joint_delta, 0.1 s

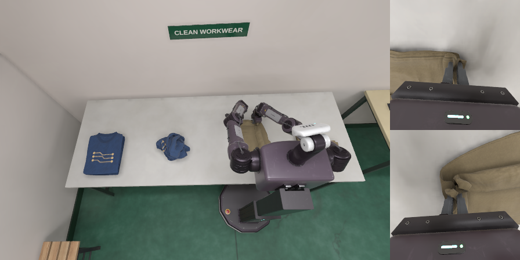R joints 63 -17 -147 12 -41 37 59, 582 -21 30, 0 9 -100, -100 -1 0, 8. L joints 70 3 -127 33 -45 22 45, 582 111 29, 0 -12 -99, 100 0 0, 8. Torso joints 890. Base. Camera -224 409 1554, 44 4 -90, -1 -100 -4

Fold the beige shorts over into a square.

R497502494499504503506499 L496495496491500505499496 B500500500
